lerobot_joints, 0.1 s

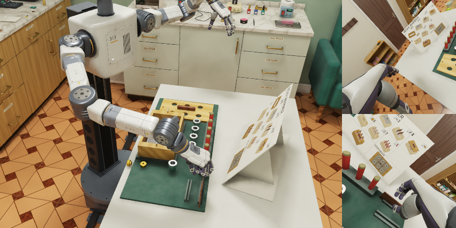R joints 77 34 -77 52 93 -48 -22, 759 -249 956, 6 5 -100, 84 54 8, 20, tips 15 29 125, 24 64 125, 6 64 125, -10 40 66, -22 39 59. L joints -2 82 43 122 87 -96 26, 403 425 1193, 0 0 -100, -100 0 0, 96, tips 15 12 123, 21 -106 124, 4 -106 125, -13 -107 122, -28 -104 102. Torso joints 718. Base. Camera 1189 -981 1810, -50 64 -58, 78 62 2
{"right_j1.pos": 77.4, "right_j2.pos": 34.2, "right_j3.pos": -77.4, "right_j4.pos": 51.9, "right_j5.pos": 93.0, "right_j6.pos": -48.5, "right_j7.pos": -21.6, "right_grip.pos": 21, "right_thumb_x.pos": 15.2, "right_thumb_y.pos": 29.4, "right_thumb_z.pos": 124.6, "right_index_x.pos": 24.0, "right_index_y.pos": 64.1, "right_index_z.pos": 125.5, "right_middle_x.pos": 6.0, "right_middle_y.pos": 64.3, "right_middle_z.pos": 125.2, "right_ring_x.pos": -9.8, "right_ring_y.pos": 40.4, "right_ring_z.pos": 65.9, "right_little_x.pos": -21.6, "right_little_y.pos": 39.2, "right_little_z.pos": 59.2, "left_j1.pos": -2.5, "left_j2.pos": 82.4, "left_j3.pos": 43.1, "left_j4.pos": 121.7, "left_j5.pos": 86.7, "left_j6.pos": -96.0, "left_j7.pos": 26.5, "left_grip.pos": 100, "left_thumb_x.pos": 15.0, "left_thumb_y.pos": 12.0, "left_thumb_z.pos": 123.1, "left_index_x.pos": 21.1, "left_index_y.pos": -105.6, "left_index_z.pos": 124.2, "left_middle_x.pos": 4.0, "left_middle_y.pos": -106.2, "left_middle_z.pos": 125.3, "left_ring_x.pos": -12.6, "left_ring_y.pos": -106.9, "left_ring_z.pos": 121.5, "left_little_x.pos": -28.2, "left_little_y.pos": -104.4, "left_little_z.pos": 102.2, "t1.pos": 717.8, "forward.pos": 0.0, "left.pos": 0.0, "turn_left.pos": 0.0}

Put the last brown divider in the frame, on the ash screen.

{"right_j1.pos": 77.5, "right_j2.pos": 30.8, "right_j3.pos": -77.5, "right_j4.pos": 44.9, "right_j5.pos": 91.8, "right_j6.pos": -47.1, "right_j7.pos": -21.0, "right_grip.pos": 21, "right_thumb_x.pos": 15.3, "right_thumb_y.pos": 29.3, "right_thumb_z.pos": 123.8, "right_index_x.pos": 24.6, "right_index_y.pos": 64.6, "right_index_z.pos": 125.1, "right_middle_x.pos": 5.9, "right_middle_y.pos": 65.1, "right_middle_z.pos": 125.0, "right_ring_x.pos": -9.8, "right_ring_y.pos": 40.5, "right_ring_z.pos": 65.8, "right_little_x.pos": -21.0, "right_little_y.pos": 39.0, "right_little_z.pos": 58.4, "left_j1.pos": -2.5, "left_j2.pos": 82.3, "left_j3.pos": 43.2, "left_j4.pos": 121.8, "left_j5.pos": 86.7, "left_j6.pos": -96.0, "left_j7.pos": 26.5, "left_grip.pos": 100, "left_thumb_x.pos": 15.0, "left_thumb_y.pos": 12.0, "left_thumb_z.pos": 123.1, "left_index_x.pos": 21.1, "left_index_y.pos": -105.6, "left_index_z.pos": 124.2, "left_middle_x.pos": 4.0, "left_middle_y.pos": -106.2, "left_middle_z.pos": 125.3, "left_ring_x.pos": -12.6, "left_ring_y.pos": -106.9, "left_ring_z.pos": 121.5, "left_little_x.pos": -28.2, "left_little_y.pos": -104.4, "left_little_z.pos": 102.2, "t1.pos": 717.8, "forward.pos": 0.0, "left.pos": 0.0, "turn_left.pos": 0.0}
